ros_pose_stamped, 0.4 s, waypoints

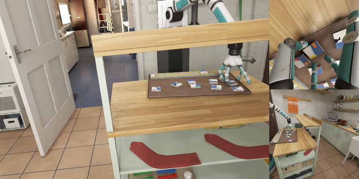R 648 266 36, 0 0 -100, 14 -99 0, 68, tips 0 -42 146, 113 -37 129, 25 34 147, -24 34 146, -113 -37 129. Base. Camera 1837 -216 496, -92 -8 -38, -5 99 -9
pose: {position: {x: 0.6482, y: 0.2657, z: 0.0363}, orientation: {x: 0.998, y: 0.070, z: 0.002, w: 0.002}}
gripper: {position: 0.0678}
thumb: {thumb_x: 0.0000, thumb_y: -0.0422, thumb_z: 0.1461}
index: {index_x: 0.1133, index_y: -0.0367, index_z: 0.1286}
middle: {middle_x: 0.0245, middle_y: 0.0335, middle_z: 0.1465}
ring: {ring_x: -0.0245, ring_y: 0.0341, ring_z: 0.1462}
little: {little_x: -0.1128, little_y: -0.0367, little_z: 0.1290}
base: {forward: 0.0000, left: 0.0000, turn_left: 0.000}

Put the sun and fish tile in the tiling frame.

pose: {position: {x: 0.6483, y: 0.2652, z: 0.0211}, orientation: {x: 0.998, y: 0.066, z: 0.003, w: 0.000}}
gripper: {position: 0.0498}
thumb: {thumb_x: 0.0000, thumb_y: -0.0309, thumb_z: 0.1441}
index: {index_x: 0.1093, index_y: -0.0357, index_z: 0.1326}
middle: {middle_x: 0.0172, middle_y: 0.0247, middle_z: 0.1445}
ring: {ring_x: -0.0184, ring_y: 0.0247, ring_z: 0.1442}
little: {little_x: -0.1088, little_y: -0.0357, little_z: 0.1330}
